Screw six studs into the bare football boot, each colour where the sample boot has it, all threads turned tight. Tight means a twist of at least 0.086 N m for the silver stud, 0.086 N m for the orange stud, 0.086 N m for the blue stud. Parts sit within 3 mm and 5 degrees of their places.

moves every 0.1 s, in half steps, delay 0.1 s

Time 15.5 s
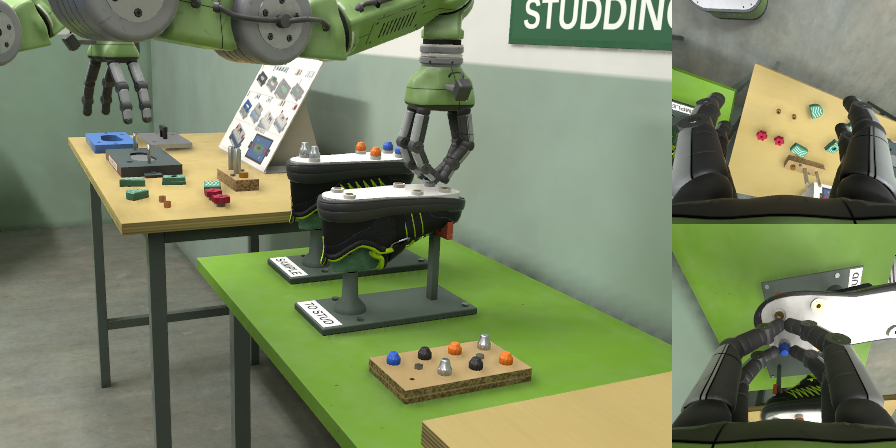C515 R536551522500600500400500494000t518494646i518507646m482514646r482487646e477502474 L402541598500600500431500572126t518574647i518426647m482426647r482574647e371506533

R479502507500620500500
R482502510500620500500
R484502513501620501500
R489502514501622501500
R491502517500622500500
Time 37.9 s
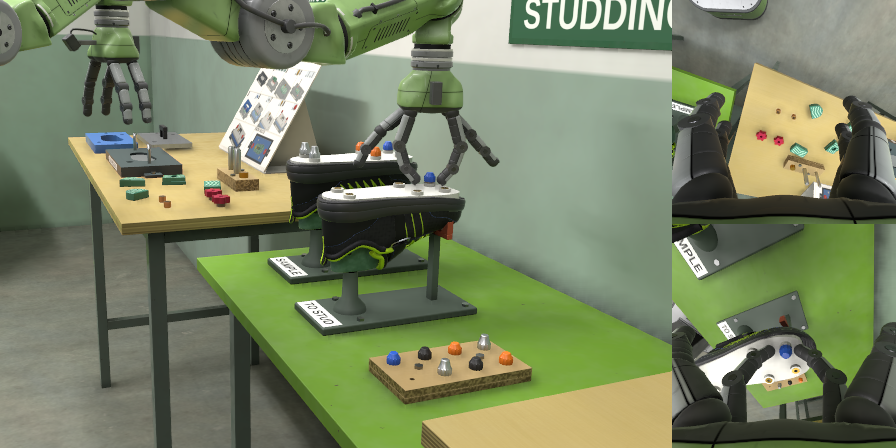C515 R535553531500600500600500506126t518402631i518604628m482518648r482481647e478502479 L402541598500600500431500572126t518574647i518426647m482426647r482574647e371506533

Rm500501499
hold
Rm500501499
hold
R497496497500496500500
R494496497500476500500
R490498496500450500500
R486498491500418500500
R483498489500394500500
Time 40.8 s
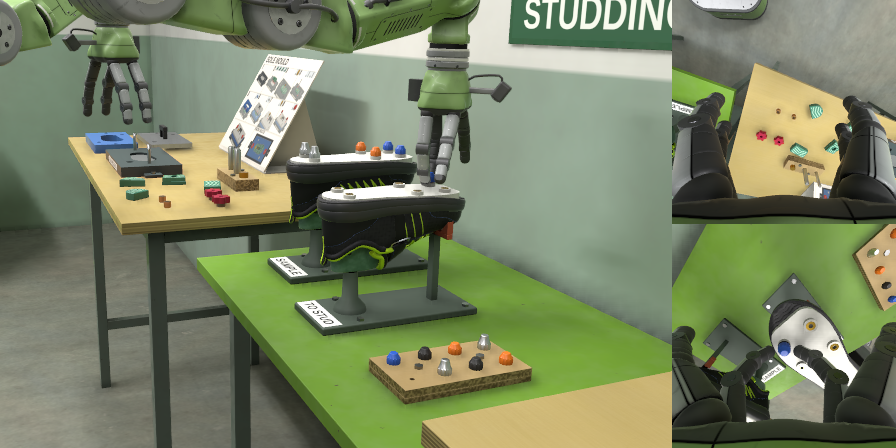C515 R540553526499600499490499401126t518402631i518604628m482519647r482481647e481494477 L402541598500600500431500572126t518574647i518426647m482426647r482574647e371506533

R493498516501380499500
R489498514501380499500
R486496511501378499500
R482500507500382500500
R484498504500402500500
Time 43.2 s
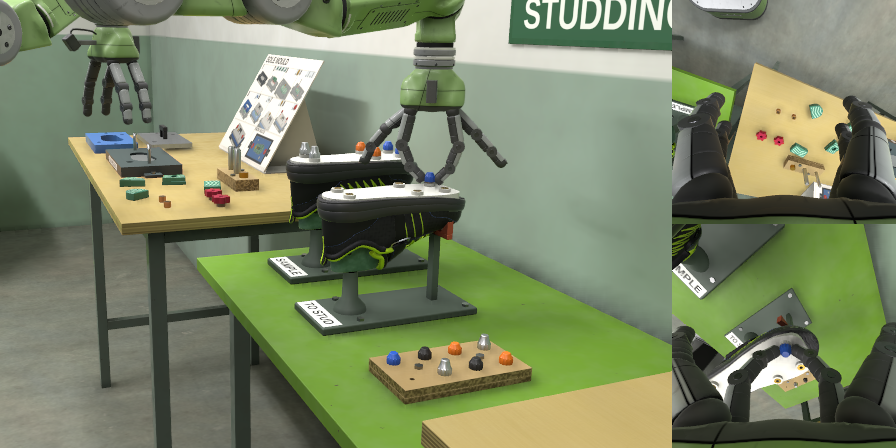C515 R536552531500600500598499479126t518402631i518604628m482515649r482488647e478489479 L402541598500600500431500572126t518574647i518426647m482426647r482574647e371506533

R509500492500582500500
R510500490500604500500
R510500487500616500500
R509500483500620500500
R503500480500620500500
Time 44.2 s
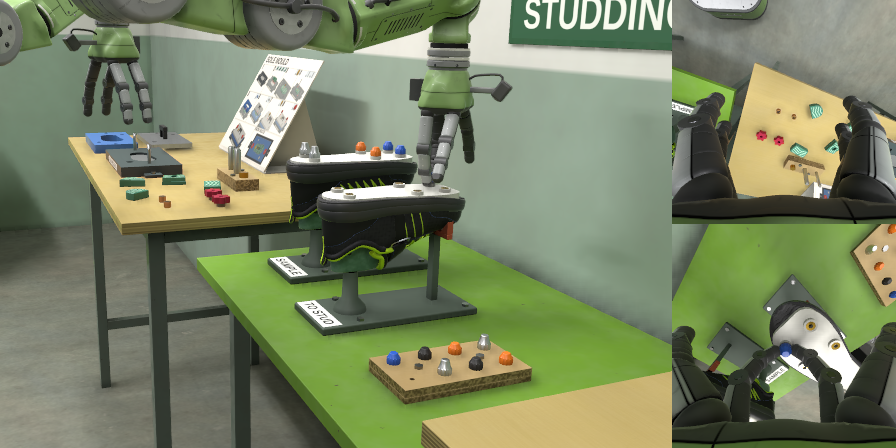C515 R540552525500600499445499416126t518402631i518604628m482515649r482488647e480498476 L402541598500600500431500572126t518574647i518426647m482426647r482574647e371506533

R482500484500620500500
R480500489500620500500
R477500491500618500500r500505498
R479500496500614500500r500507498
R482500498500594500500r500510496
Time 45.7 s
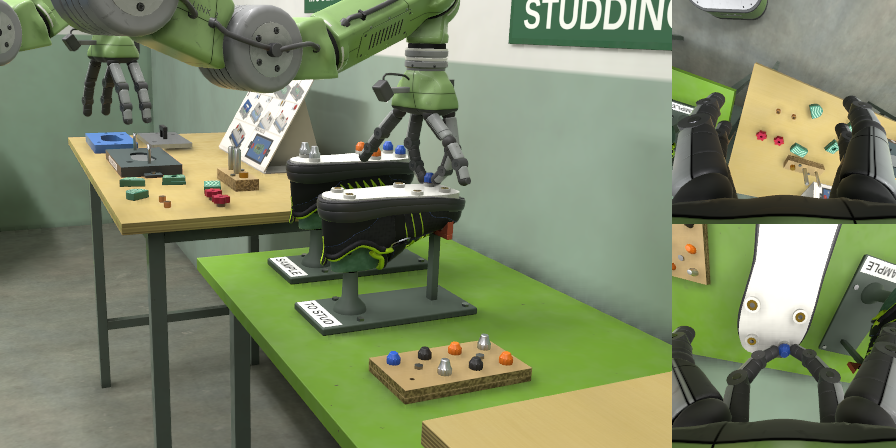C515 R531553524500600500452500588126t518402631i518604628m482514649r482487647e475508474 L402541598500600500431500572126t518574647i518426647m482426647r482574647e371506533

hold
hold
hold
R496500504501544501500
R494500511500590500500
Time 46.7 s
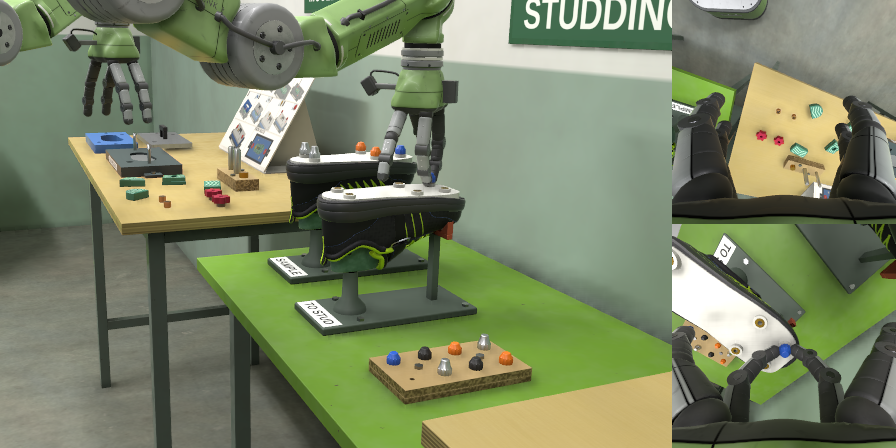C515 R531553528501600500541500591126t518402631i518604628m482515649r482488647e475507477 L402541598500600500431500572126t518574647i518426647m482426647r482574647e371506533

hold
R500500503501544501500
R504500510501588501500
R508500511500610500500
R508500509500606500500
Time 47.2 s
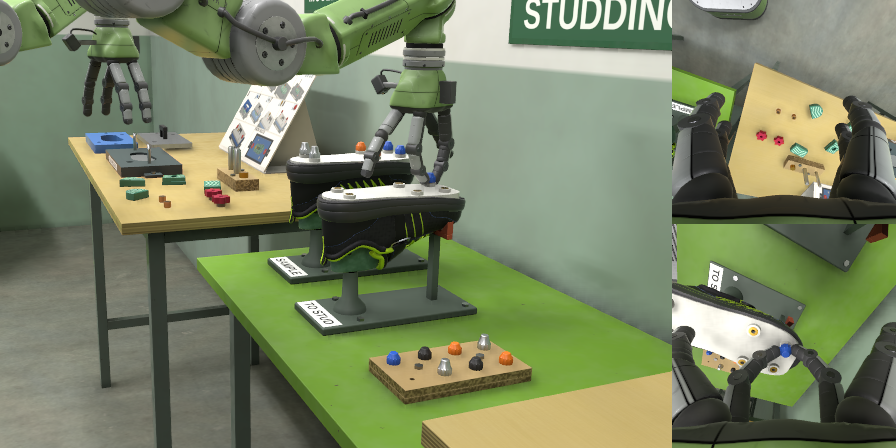C515 R532553530501600500579499561126t518402631i518604628m482515649r482488647e476505478 L402541598500600500431500572126t518574647i518426647m482426647r482574647e371506533

R506500503500570500500
hold
hold
hold
R501500499501530501500
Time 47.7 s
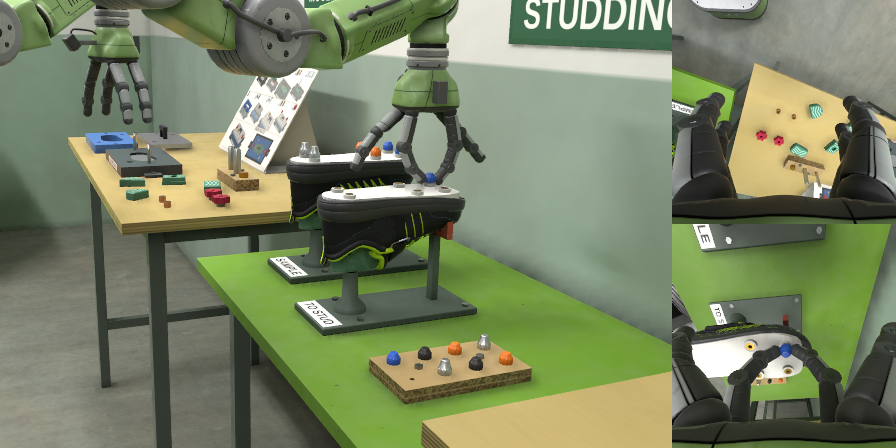C515 R533553531501600500594499534126t518402631i518604628m482515649r482488647e477504479 L402541598500600500431500572126t518574647i518426647m482426647r482574647e371506533

R506500500501556501500
R504500499501546501500
R500500497500520500500
hold
hold
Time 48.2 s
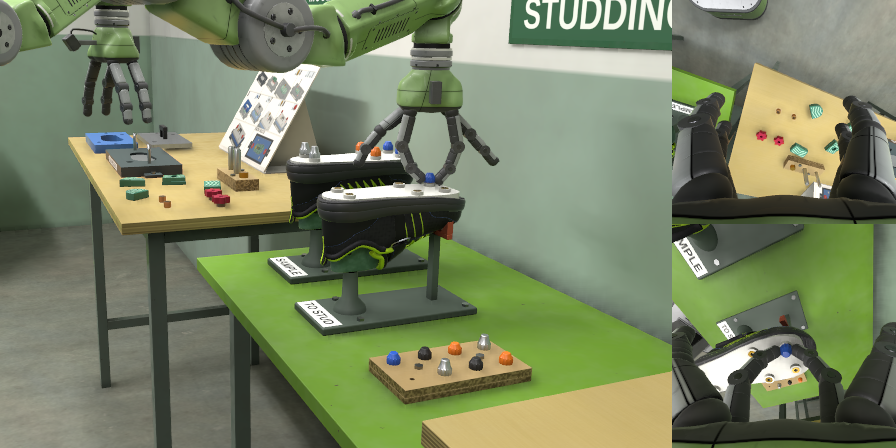C515 R535553531501600500600499506126t518402631i518604628m482515649r482489647e478503479 L402541598500600500431500572126t518574647i518426647m482426647r482574647e371506533

Rm500502500r500492500
Rm500504500r500490499
Rm500505500
R497498497r500493500
Rm500502501r500499501
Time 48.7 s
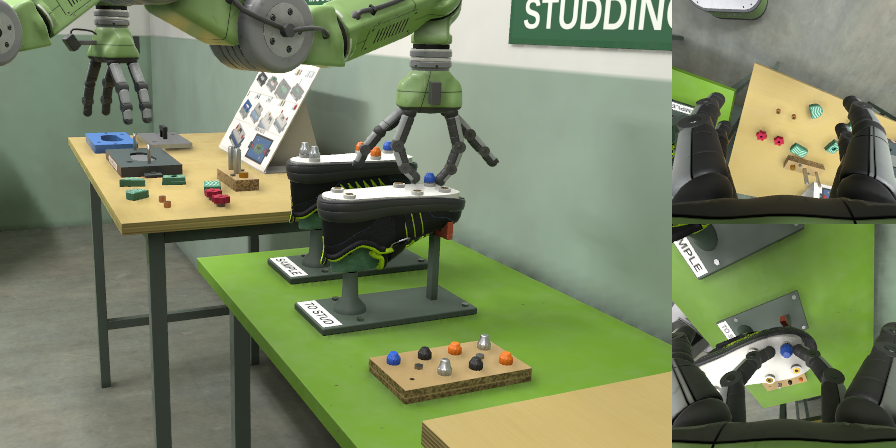C515 R534553531501600500600499506126t518402631i518604628m482519649r482479646e478503479 L402541598500600500431500572126t518574647i518426647m482426647r482574647e371506533

Rm500499501r500502501
Rm500497501
Rm500495500
Rm500493499
Rm500492499r500501500
Rm500493498
Rm500494497
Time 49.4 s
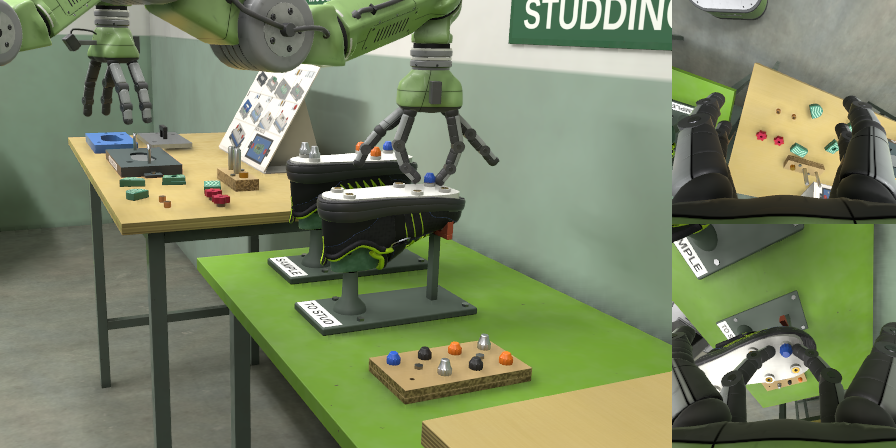C515 R535553531501600500600499507126t518402631i518604628m482516650r482482647e478503479 L402541598500600500431500572126t518574647i518426647m482426647r482574647e371506533

R494500497501496501500m500495497
R492498497501476501500m500497497
R489498497500450500500m500498497
R484498493500418500500m500498498
R482496490500394500500m500499499
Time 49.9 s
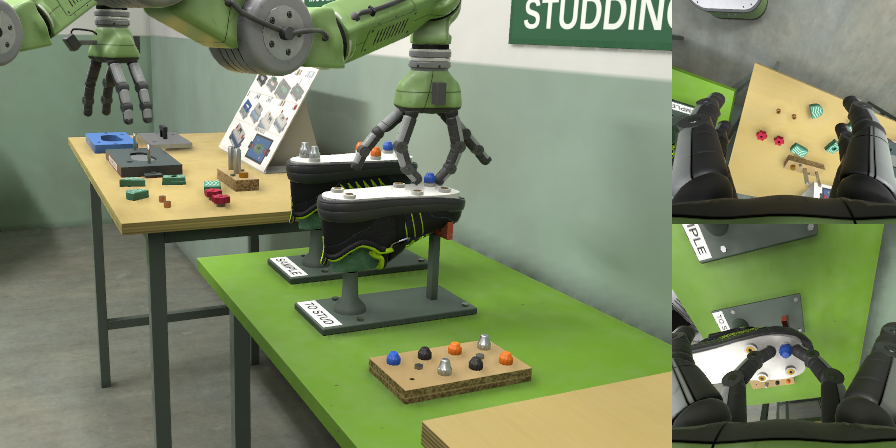C515 R533553531500600500592500539126t518402631i518604628m482517648r482482647e477504479 L402541598500600500431500572126t518574647i518426647m482426647r482574647e371506533

R483496486500380500500m500499501
R485498484500378500500m500498502
R492498480500378500500m500495502
R494498480500378500500m500499502
R499498479500378500500m500501500
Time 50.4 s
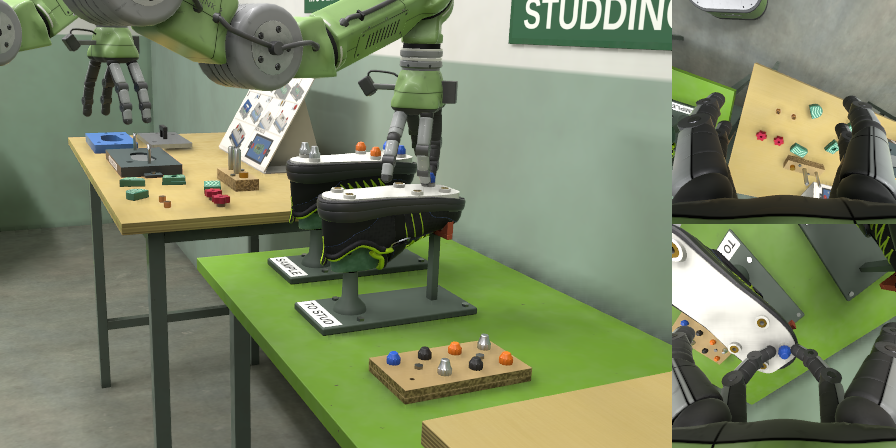C515 R531553527500600501510499599126t518402631i518604628m482515650r482482647e475508476 L402541598500600500431500572126t518574647i518426647m482426647r482574647e371506533

R502500479500378500500m500503499
R506498480500378500500m500503498
R507498482499378499500m500503498r500499500
R513498485499378499500m500502498
R516500487500378500500
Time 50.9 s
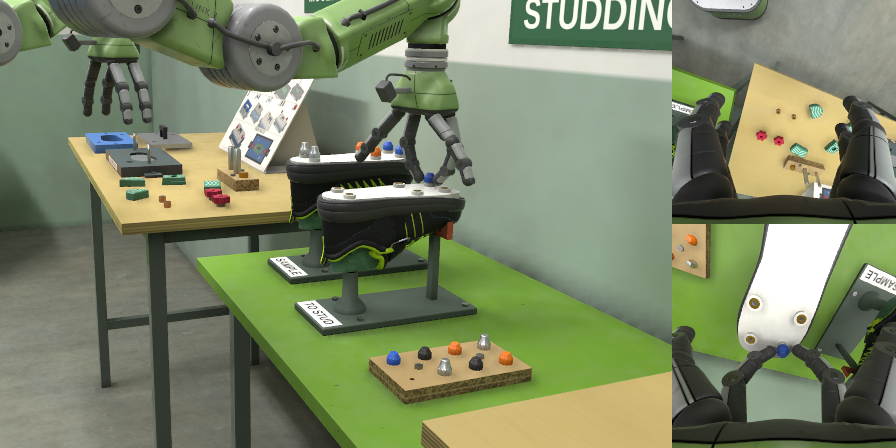C515 R533553523500600500417500556126t518402631i518604628m482518648r482481647e475507474 L402541598500600500431500572126t518574647i518426647m482426647r482574647e371506533

R517498492500378500500m500501499
R516498496500378500500
R514498500500378500500
R516496504501378499500
R516496507501378499500
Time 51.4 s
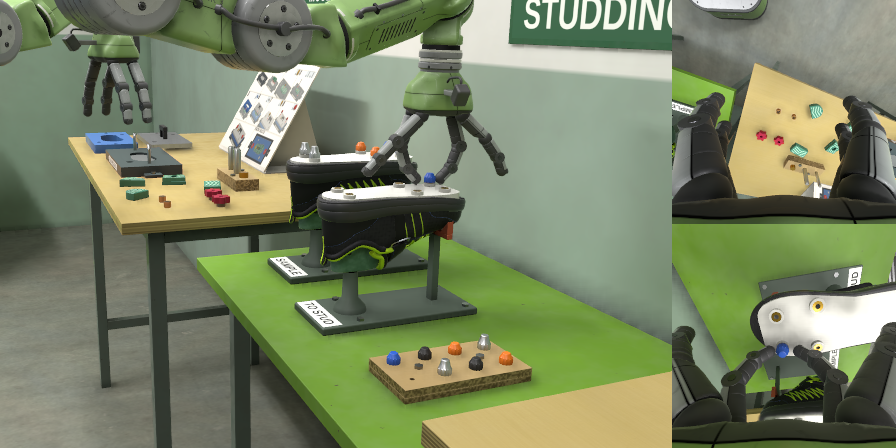C515 R537553523499600500412499453126t518402631i518604628m482519647r482481647e478501474 L402541598500600500431500572126t518574647i518426647m482426647r482574647e371506533

R513498510501378499500
R508498514501378499500e508476511
R504498516501380499500e508480514
R500498514500380500500
R496498516500378500500
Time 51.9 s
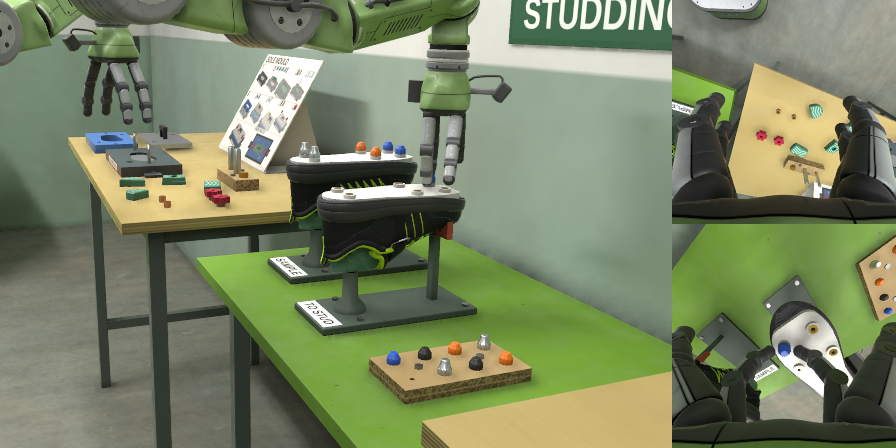C515 R540553527500600499500499400126t518402631i518604628m482519647r482481647e481495477 L402541598500600500431500572126t518574647i518426647m482426647r482574647e371506533

R493498516501378499500
R490498513501378499500
R487498510501378499500
R483498508500382500500
R484498504500404500500
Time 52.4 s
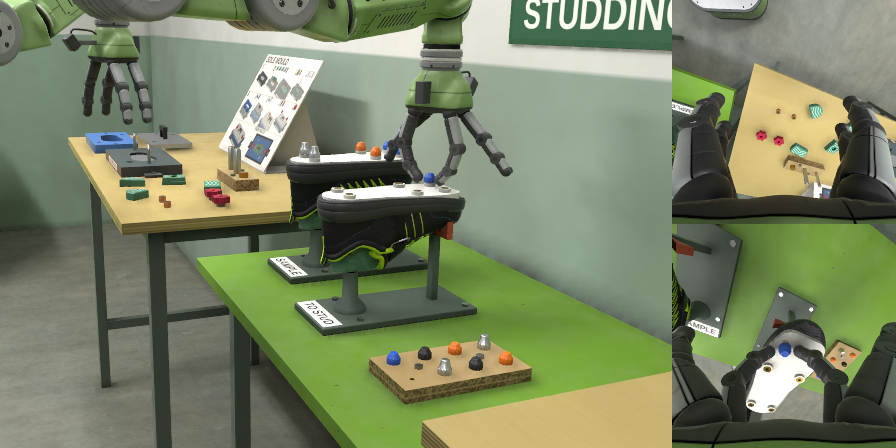C515 R537553531500600500588499453126t518402631i518604628m482519647r482481647e479491479 L402541598500600500431500572126t518574647i518426647m482426647r482574647e371506533

R487498501500430500500
R493500499500460500500
hold
hold
hold
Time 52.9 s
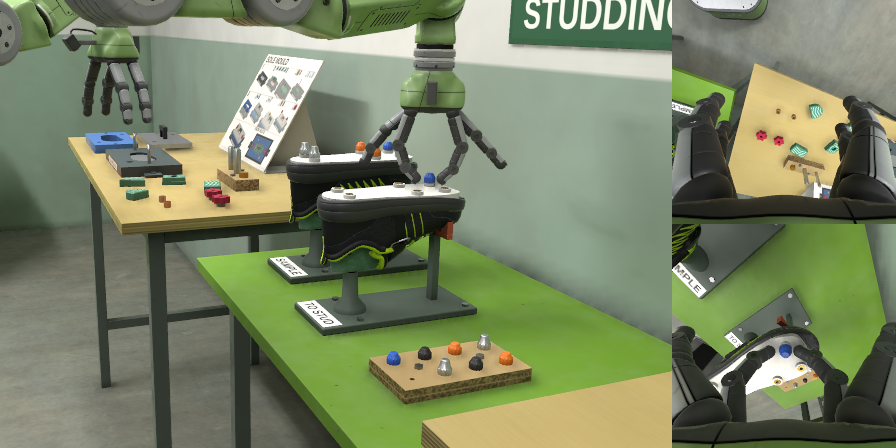C515 R536553531501600500599499485126t518402631i518604628m482519647r482481647e478490479 L402541598500600500431500572126t518574647i518426647m482426647r482574647e371506533

Rm500491500r500509500
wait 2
R497498497m500490498r500506499
Rm500485496r500509497
Rm500484495r500512496
Rm500482493r500515494
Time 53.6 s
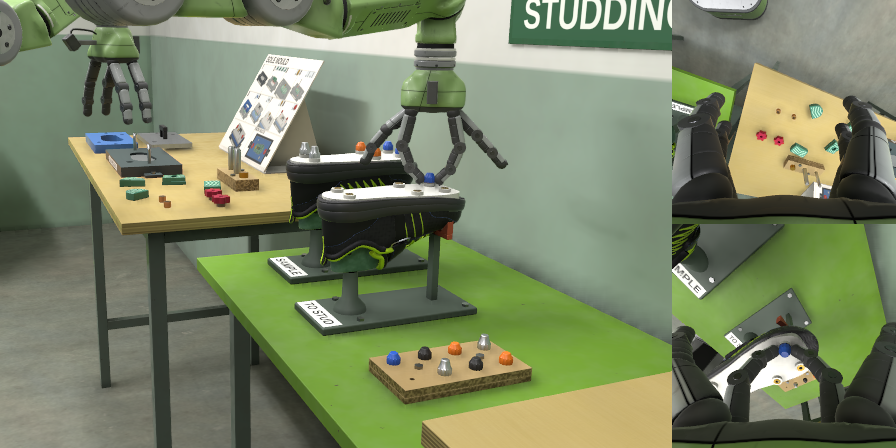C515 R536553531501600500599499485126t518402631i518604628m482514649r482486648e478490479 L402541598500600500431500572126t518574647i518426647m482426647r482574647e371506533

Rm500481492r500518492
hold
Rr500518492
hold
hold
R503498494501544501500
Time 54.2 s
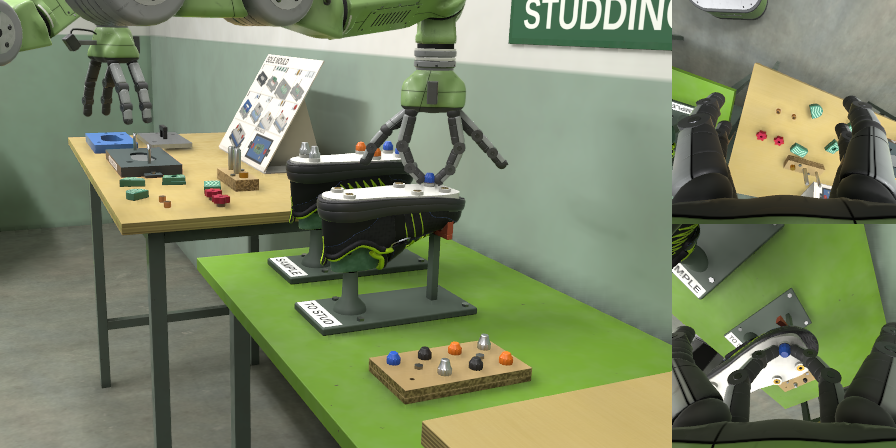C515 R536553531501600500599499485126t518402631i518604628m482514649r482487648e478490479 L402541598500600500431500572126t518574647i518426647m482426647r482574647e371506533

R509498492501590501500
R511498489500612500500
R510498487500608500500
R504498490500570500500
R499498493500530500500
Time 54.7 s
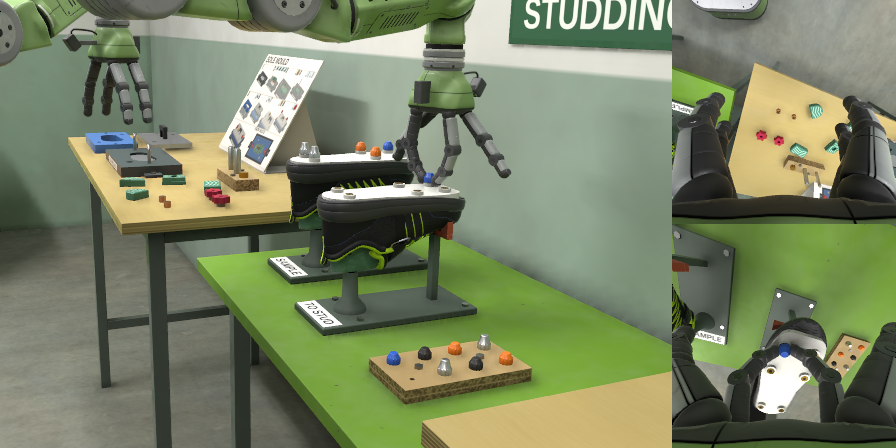C515 R539553529500600500560500420126t518402631i518604628m482514648r482487648e480492479 L402541598500600500431500572126t518574647i518426647m482426647r482574647e371506533

hold
hold
R499498493500544500500
R501498484500588500500
R500498480500612500500
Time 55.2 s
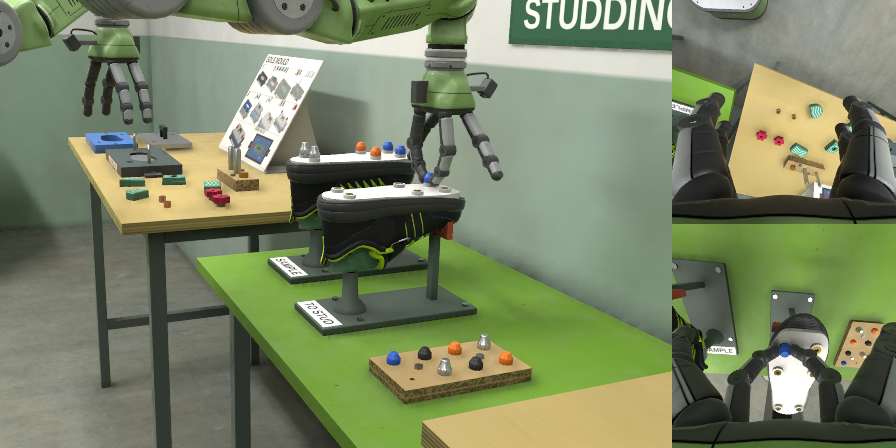C515 R540553528500600499531499405126t518402631i518604628m482514648r482487648e481493478 L402541598500600500431500572126t518574647i518426647m482426647r482574647e371506533

R497498480500606500500
R496498487500570500500
hold
hold
hold
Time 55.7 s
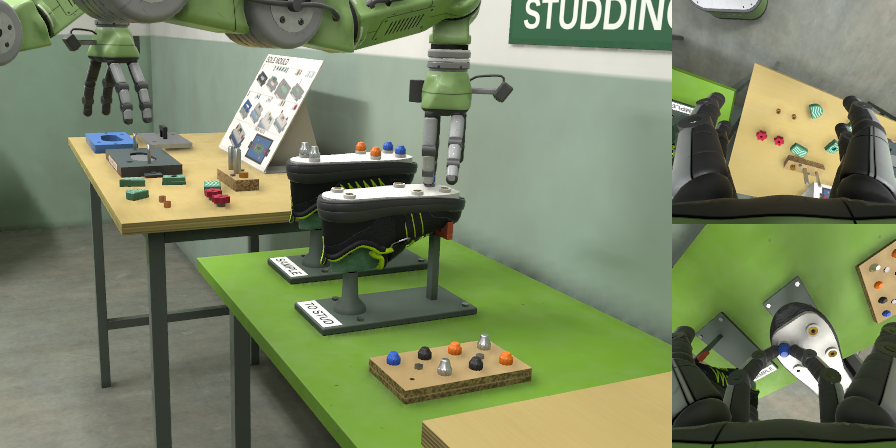C515 R540553526500600499481499402126t518402631i518604628m482513648r482487648e480496477 L402541598500600500431500572126t518574647i518426647m482426647r482574647e371506533

R494498491500544500500
R490498484500588500500
R486498483500612500500
R486498486500606500500
R489498491500568500500
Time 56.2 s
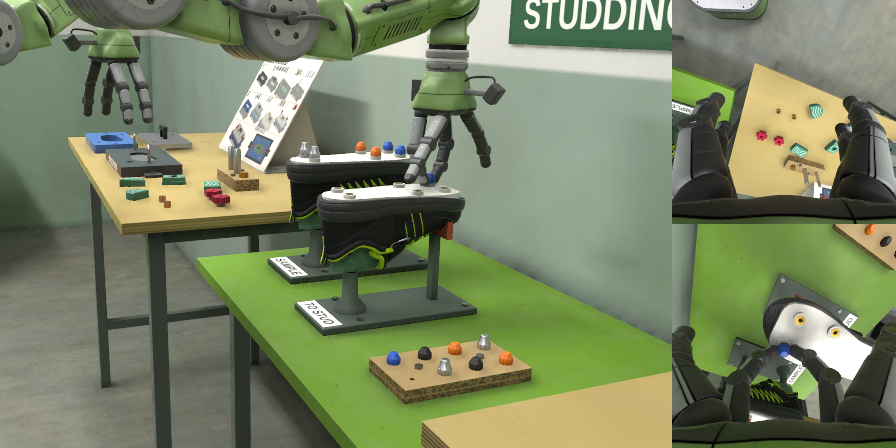C515 R538553523500600500423500436126t518402631i518604628m482513648r482486648e479501475 L402541598500600500431500572126t518574647i518426647m482426647r482574647e371506533

R493498496500528500500
hold
hold
R490498496500542500500
R484498493500588500500
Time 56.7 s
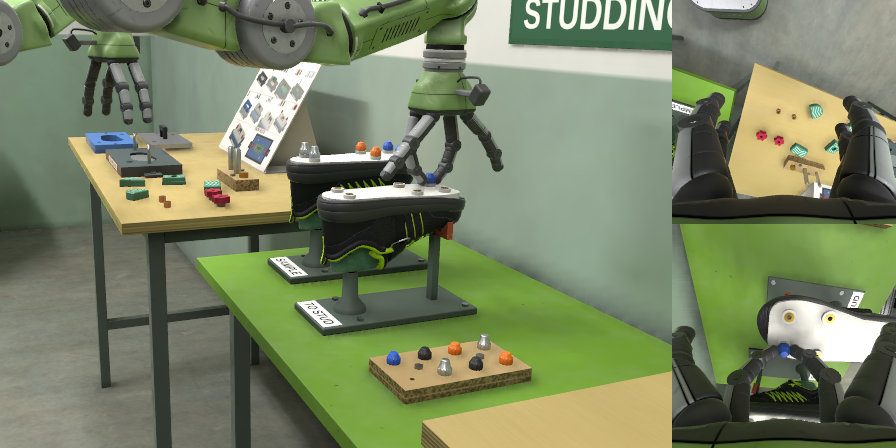C515 R537553523500600500411500455126t518402631i518604628m482513648r482486648e478502474 L402541598500600500431500572126t518574647i518426647m482426647r482574647e371506533

R480498494500610500500
R480498497500604500500
R487498499500568500500
R494498497500528500500m500496498r500506498
R497498497m500493496r500509497
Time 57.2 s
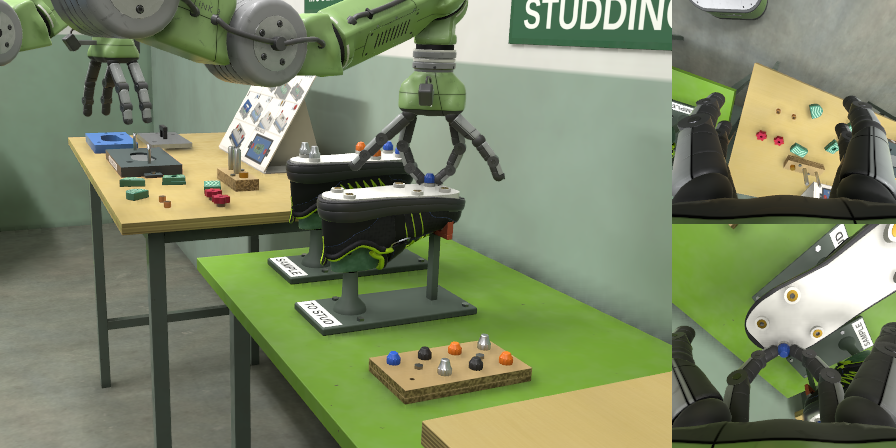C515 R534553522500600500403500523126t518402631i518604628m482513648r482486648e476506473 L402541598500600500431500572126t518574647i518426647m482426647r482574647e371506533

Rm500491495r500513495
R497498497500506500500m500489494r500517493
R492498500500544500500m500485493r500518493
R484498504500586500500m500482492r500518492
R482496507500608500500
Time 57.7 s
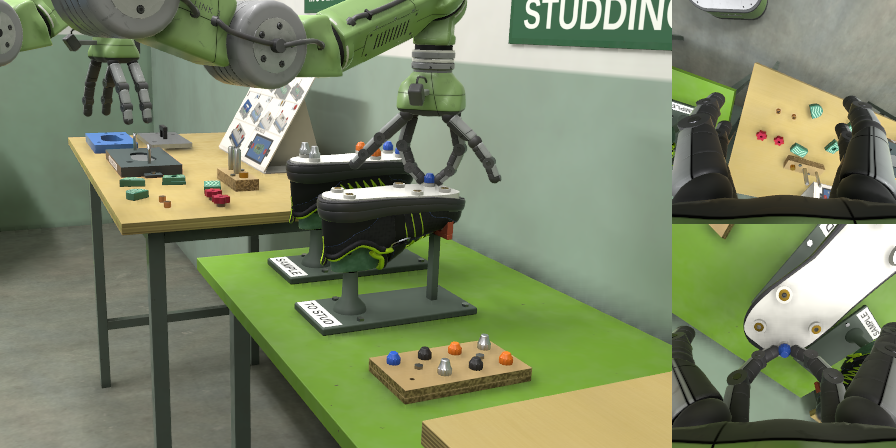C515 R533553523500600500414500550126t518402631i518604628m482513647r482487647e476507474 L402541598500600500431500572126t518574647i518426647m482426647r482574647e371506533

R484496507500604500500
R490496504501568501500
R494496500501528501500m500495500r500505499
Rm500492499r500508498
Rm500489498r500511497
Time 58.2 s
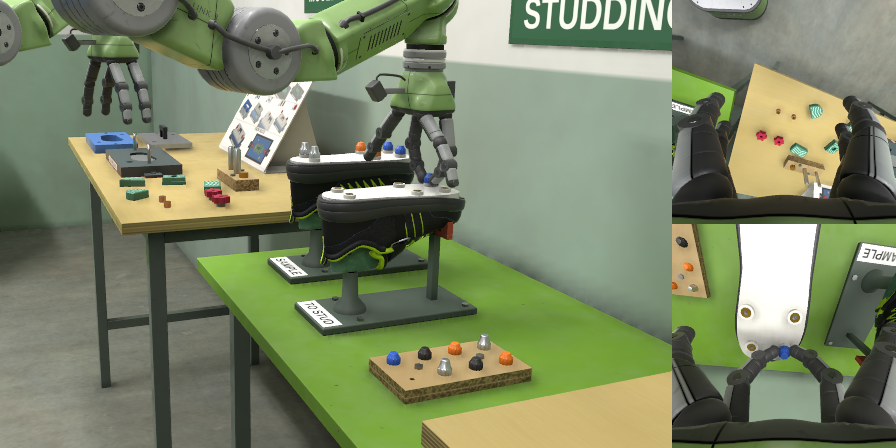C515 R531553524500600500449499586126t518402631i518604628m482514648r482486648e475509474 L402541598500600500431500572126t518574647i518426647m482426647r482574647e371506533

R500500500500506500500m500486496r500515495
R499500504500544500500m500484494r500518493
R496500510500586500500m500482492r500519492
R497500514499608499500
R500500514500606500500
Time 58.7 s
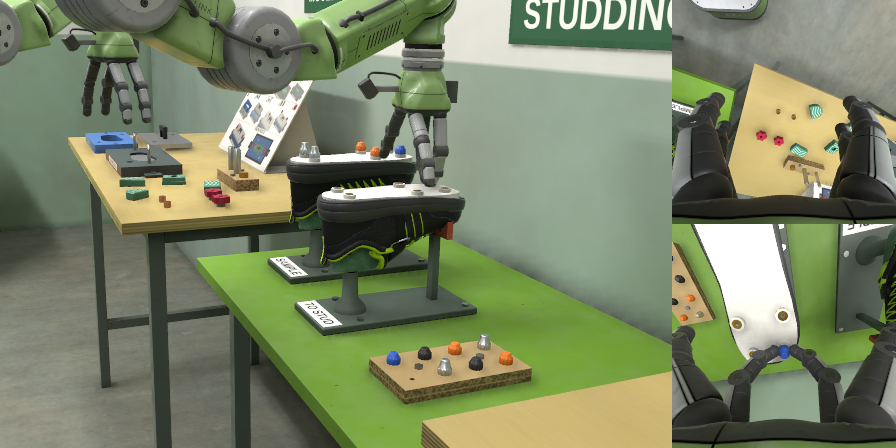C515 R530553526500600500495500600126t518402631i518604628m482512648r482487648e475508476 L402541598500600500431500572126t518574647i518426647m482426647r482574647e371506533

R504498507500570500500
hold
hold
hold
Rm500511500r500492500
R507498493m500509499r500489500
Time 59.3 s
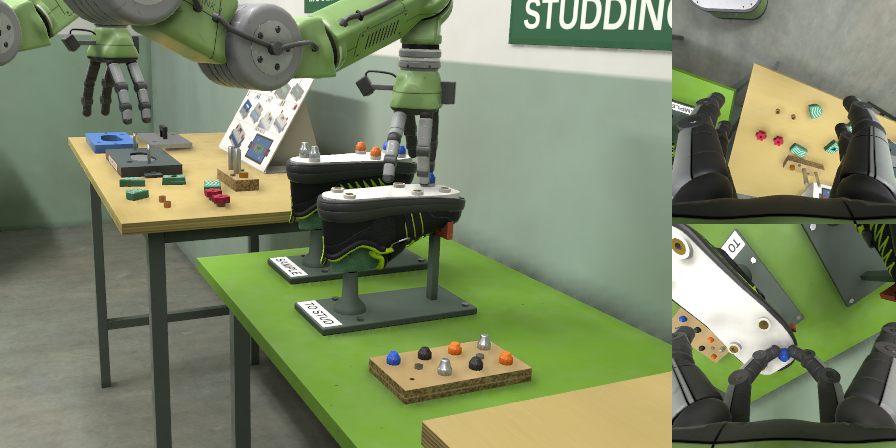C515 R530553528499600500525500597126t518402631i518604628m482511648r482488648e475508477 L402541598500600500431500572126t518574647i518426647m482426647r482574647e371506533

Rm500508498r500490499
Rm500507499r500493500
Rm500502500r500500499
Rm500500501r500502500
hold
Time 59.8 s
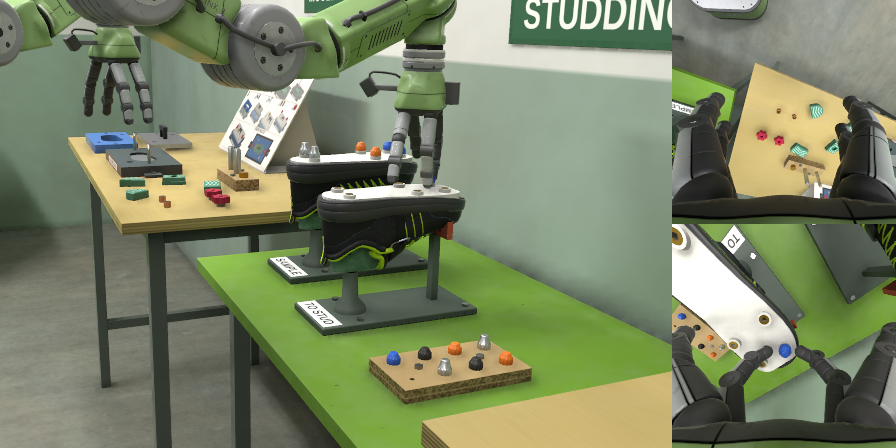C515 R531553528500600500525500597126t518402631i518604628m482521646r482478647e475508476 L402541598500600500431500572126t518574647i518426647m482426647r482574647e371506533

Rr500502500
hold
hold
R497498491500464500500
R497498486500426500500
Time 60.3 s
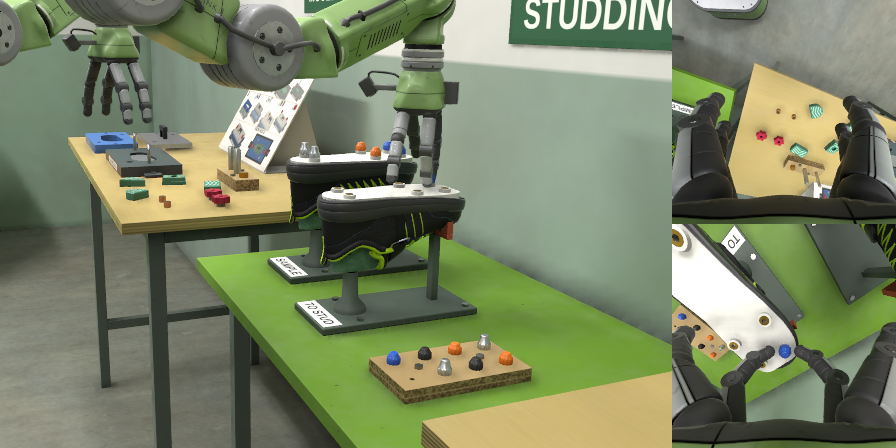C515 R531553527500600500517500598126t518402631i518604628m482520647r482480647e475508476 L402541598500600500431500572126t518574647i518426647m482426647r482574647e371506533

R499498482500408500500
R500498483500412500500
R500498489500442500500
hold
hold
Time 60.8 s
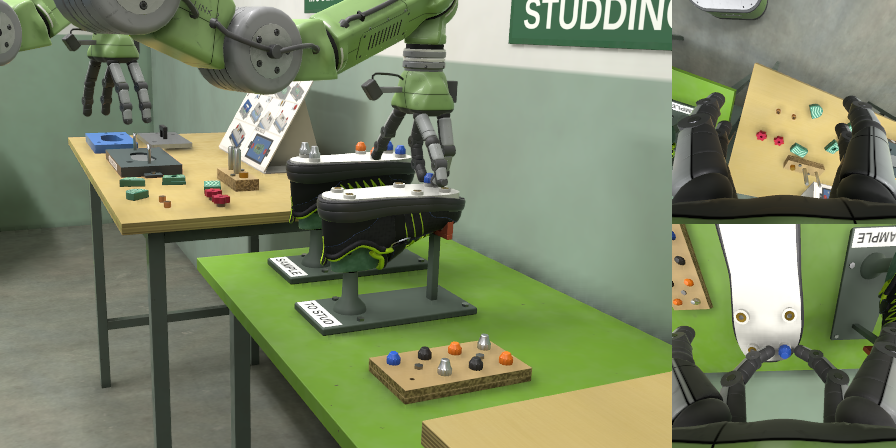C515 R531553525500600500460500592126t518402631i518604628m482520647r482480647e475508475 L402541598500600500431500572126t518574647i518426647m482426647r482574647e371506533

hold
Rm500490500r500510500
hold
hold
Rm500493499r500507499
Rm500489497r500511497
